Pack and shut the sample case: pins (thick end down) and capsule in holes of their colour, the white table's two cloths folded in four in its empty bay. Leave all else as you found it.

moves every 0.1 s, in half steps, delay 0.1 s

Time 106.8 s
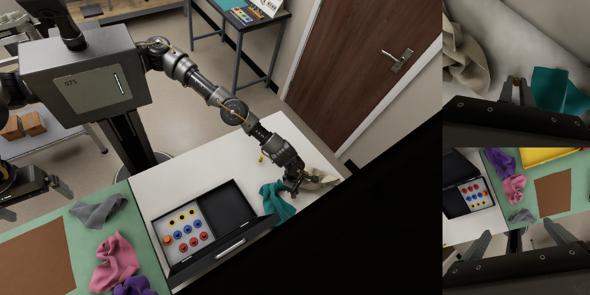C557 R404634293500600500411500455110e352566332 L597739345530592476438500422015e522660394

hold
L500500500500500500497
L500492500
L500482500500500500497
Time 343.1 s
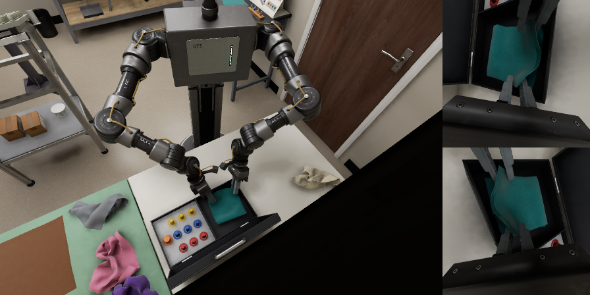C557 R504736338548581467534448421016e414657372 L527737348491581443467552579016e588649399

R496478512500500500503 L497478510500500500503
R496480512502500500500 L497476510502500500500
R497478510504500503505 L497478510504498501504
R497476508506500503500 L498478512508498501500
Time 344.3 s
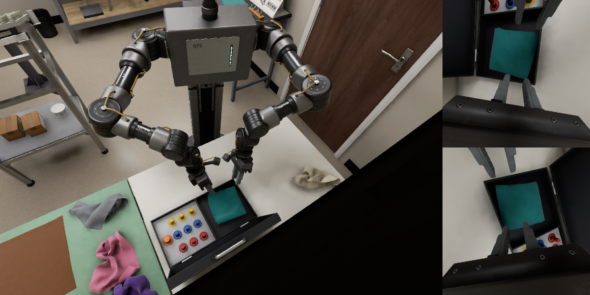C557 R502720343538591483537468413028e417642369 L529720354486591461463531587028e592635400

R499474506511500508500e519466496 L505476511512498504500
R499484504509500505500 L503482506508500503500
R499488504506500503503 L501488504506500503503
hold
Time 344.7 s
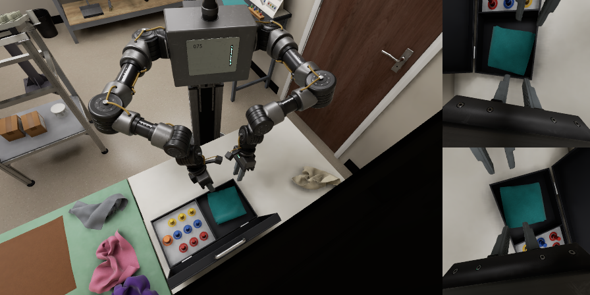C557 R502717344535593488538474411028e420637369 L529717355485593466462526589028e593632400

L500498502
hold
hold
R500500500
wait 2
R503498504502500500500 L506498503502500500500
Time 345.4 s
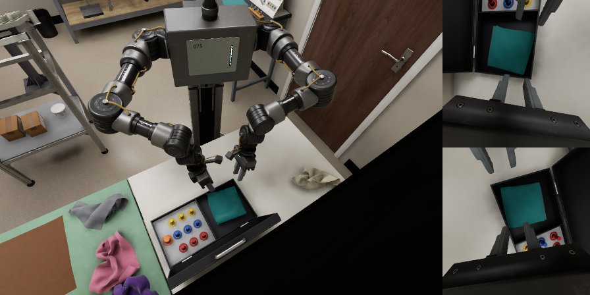C557 R502717344535593488538474411031e420637369 L529717356485593466462526589031e593632400

R507494509506500503500 L515494508504498501503
R514490514508498503500 L528488516508496503500
R521486521510498503504 L539484523511494506505
R529480528514498504500 L553478529515492506500
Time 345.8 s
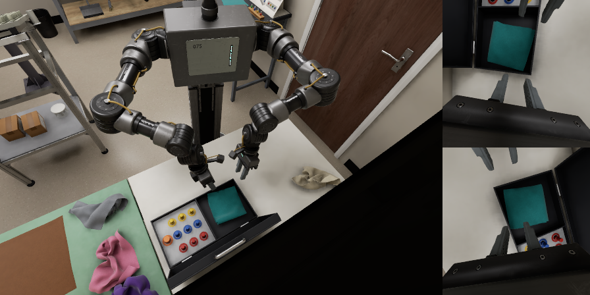C557 R504715346534594492539479410033e423636368 L534715358484594471459521589036e598631402

R536474535517498506505 L566474535519490507503e560476532
R548470547522498505500 L578472539521488509500
R563470555524500503500 L588472538521486509500
R577476557522504499500 L596476533517484508500
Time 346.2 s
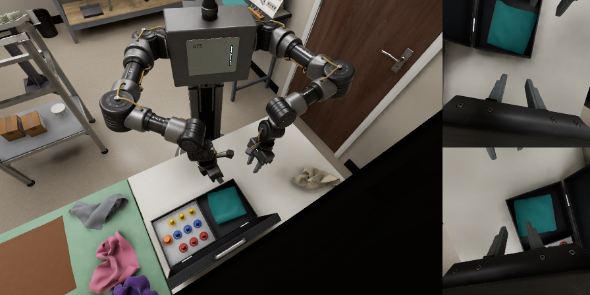C557 R513710355531595506540492409038e434633368 L549710366480596482451507587039e612627410

R586482554519508494500 L602484524511480508500
R588492548513512490500 L603494512507478505500e567498555
R589500542510516487500 L604500504504478501500e561498555
R588504538506518485500 L607502500500476498500e552502551
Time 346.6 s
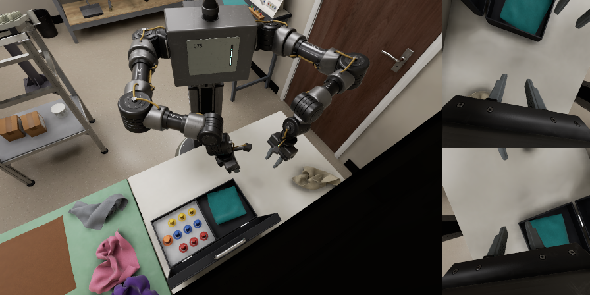C557 R533708366539591513531500405038e445636369 L572708369480597484438500578039e626626422

R586504536504520484500 L607506500500476500500e549504553
R586502534504518484500 L607504500500476500500
R584504533504518484500 L607504500500478500500
R577504530502516486500e537524511 L597504499500478498500
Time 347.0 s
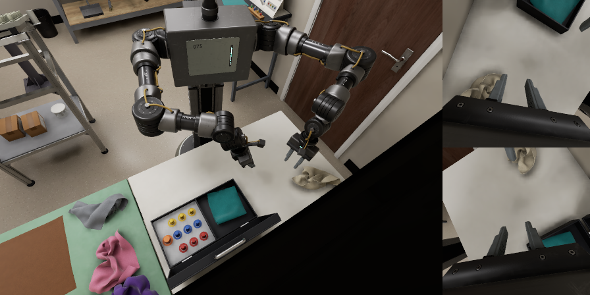C557 R548709372548587510520500402038e454642370 L591708369482597481427500569039e635627432

R567504527502516486500e537520509 L587504500500480498500
R556502522502512488500 L571502499500484500500
R544502518501510490500 L557502499500488500500
R531498512501506494500 L538502499500492500500
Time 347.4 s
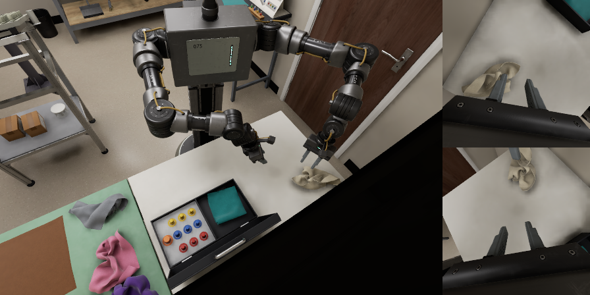C557 R561709377556583506511500401038e461646372 L608709368484597479419500559039e640628438

R519500509501504496500 L526502499500494498500
R510500503 L512500502500496498500
hold
hold
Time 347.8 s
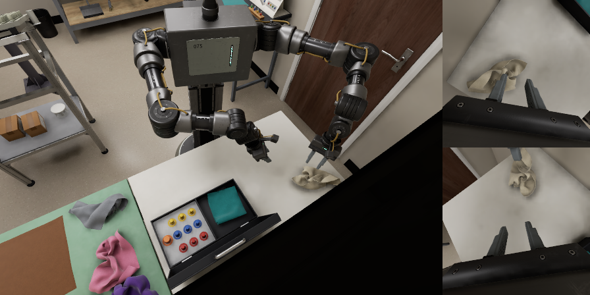C557 R563709377557582506509500400038e462647373 L610709369485597479418500557039e640629439

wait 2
R498500500 L498500498
R496500497500502500500 L497500496 B500500502
R494500497 L495500495500502500500 B500500505
R492500497 L493500495 B500500508
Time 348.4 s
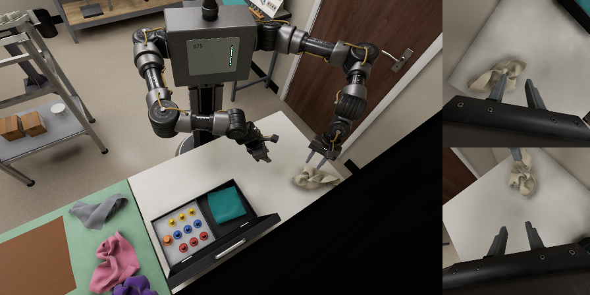C557 R563709377557582506509500400038e462647373 L610709368486597479418500557039e640629439

R492500497500502500500 L493500493 B500500511
R489500494 L489498490500502500500 B500500513
R485500490500504500500 L484498486500504500500 B500500515
R480500487500506500500 L478500481500506500500 B500500517
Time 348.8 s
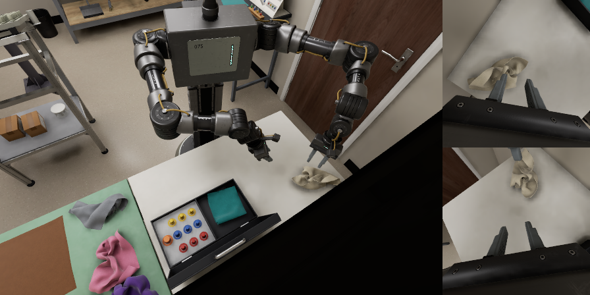C557 R565709379557582507511500401038e464647371 L612709371486597479417500555039e641629442

R476500487500506500500 L473500476500506500500 B500500519
R472500484500506500500 L471500472500506500500 B500500521
R470500482500508500500 L468500469498508500500 B500500521
R468500480500508500500 L466500467498508500500 B500500523
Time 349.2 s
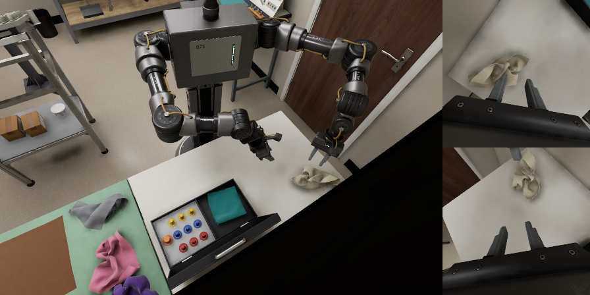C557 R567709380557582507512500401038e467648367 L614709372486597479416500554039e640629445

R465500477500508500500 L462500465500508500500e471492460 B500500523
R463498477500508500500 L461498462500508500500 B500500524
R463498477500510500500 L459498460500510500500 B500500524
R461500477500510500500 L459500460500510500500 B500500524
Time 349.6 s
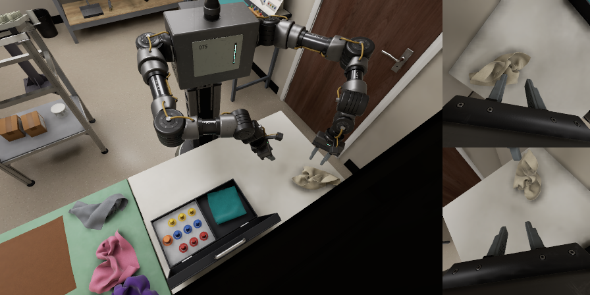C557 R568709380557582508513500401038e468648363 L615709373486597478415500553039e637628447

R461500477500510500500 L457500460500510500500 B500500524
R461500475500510500500e463496489 L457500460500510500500 B500500523
R463500477500510500500e463494489 L459500460500510500500 B500500522
R463500477500508500500 L461500460500510500500 B500500520
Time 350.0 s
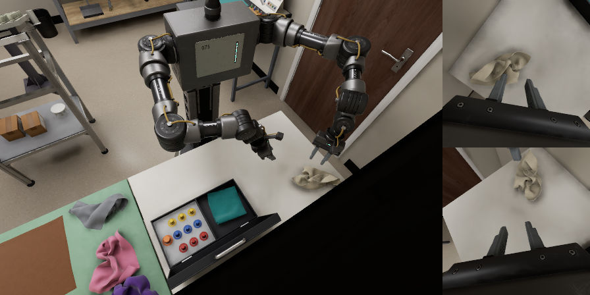C557 R568709380557582508513500401038e469648359 L615709373486597479416500554039e634628447

R463500477500508500500 L463498463500508500500 B500500518
R465500477500508500500 L462498465498508500500 B500500517
R468500482500508500500 L466500467498508500500 B500500515
R472500484500508500500 L469500472500508500500 B500500512
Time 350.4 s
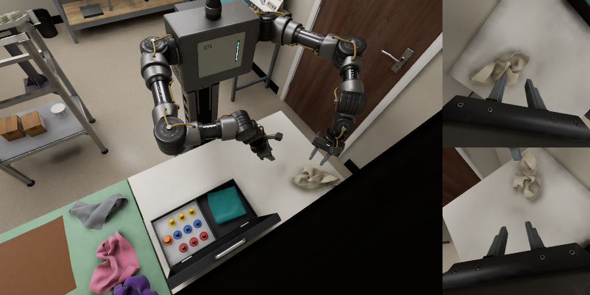C557 R567709380557582507512500401038e469649356 L614709372486597478416500554039e630628447

R476500485500506500500 L473500474500506500500 B500500510
R478500485500506500500 L475500478500504500500 B500500508
R481500489 L480500481500504500500 B500500505
R487500492500504500500 L486498486500504500500
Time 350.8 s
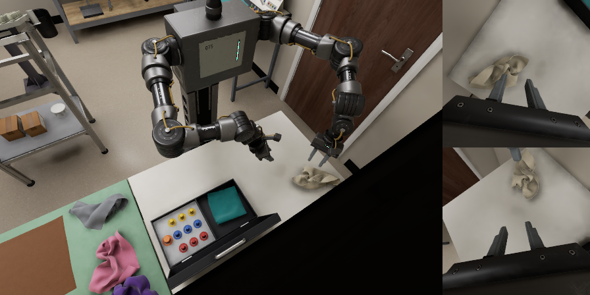C557 R565709379557582506511500401038e467649354 L612709371486597479417500555039e627628445

R489500492 L487498488
R491500495 L491500493500502500500
R492500497 L493500495
hold
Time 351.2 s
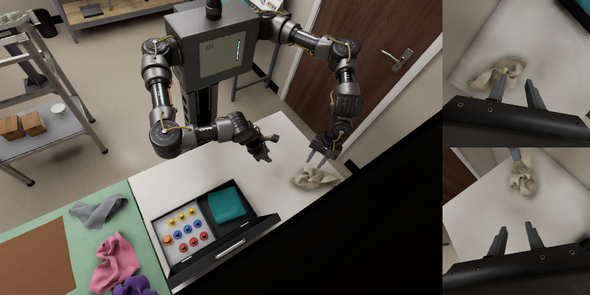C557 R563709377557582506510500400038e465649353 L610709369485597479418500557039e625628443

hold
hold
R500500500502502500503 L500500500502504500500
R500502500502504500500 L500502500502506498500
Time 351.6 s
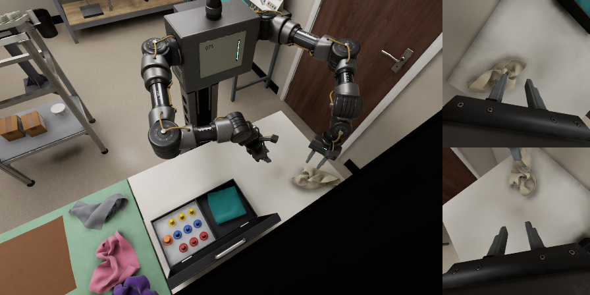C557 R563709377557582506509501400038e465649353 L610709368485597480419499558039e625628443

R498502500504506503500 L500504500504510497500
R498502500504506503500 L500504502506514497500
R500502500506508503500 L500506502509518495500
R500506500508510503504 L502508502509522493500
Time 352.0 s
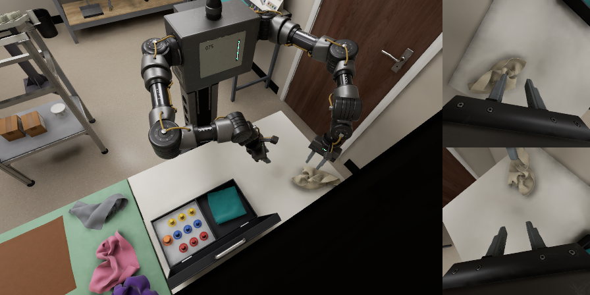C557 R563710377556583506504504400045e466649354 L610711369486598486425499566039e621628439

R500506498509512505500 L502508502509524491500
R498506498509514505500 L502508502509524491500
R500504500508514503500 L502508502511526491500
R498506500508514503503 L502508502511526491500
